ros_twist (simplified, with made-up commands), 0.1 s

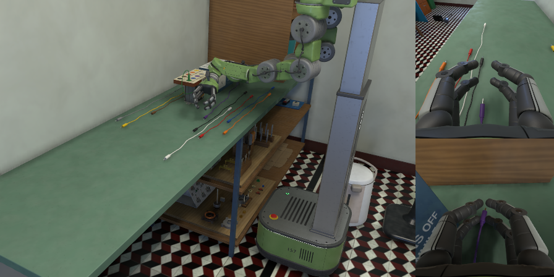R 550 -314 44, 15 -92 -37, -99 -13 -8, 3, tips 18 -9 146, 18 10 146, -18 8 147, -18 -17 148. L 504 315 91, -12 87 -49, 99 14 0, 22, tips 18 19 147, 18 -19 147, -18 -19 146, -18 19 146. Base. Camera -277 1800 742, 40 -80 -44, -89 -46 3

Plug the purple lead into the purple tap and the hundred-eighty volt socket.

right_twist: {linear: {x: -0.062, y: 0.025, z: 0.048}, angular: {x: 0.53, y: -0.45, z: 0.01}}
right_gripper: {position: 0.003}
right_thumb: {thumb_x: 0.000, thumb_y: 0.000, thumb_z: 0.000}
right_index: {index_x: 0.000, index_y: 0.000, index_z: 0.000}
right_middle: {middle_x: 0.000, middle_y: 0.000, middle_z: 0.000}
right_ring: {ring_x: 0.000, ring_y: 0.015, ring_z: -0.002}
left_twist: {linear: {x: -0.041, y: -0.124, z: -0.055}, angular: {x: 0.43, y: -0.14, z: 0.00}}
left_gripper: {position: 0.022}
left_thumb: {thumb_x: 0.000, thumb_y: 0.000, thumb_z: 0.000}
left_index: {index_x: 0.000, index_y: 0.000, index_z: 0.000}
left_middle: {middle_x: 0.000, middle_y: 0.000, middle_z: 0.000}
left_ring: {ring_x: 0.000, ring_y: 0.000, ring_z: 0.000}
cmd_vel: {linear: {x: 0.000, y: 0.000}, angular: {z: 0.00}}
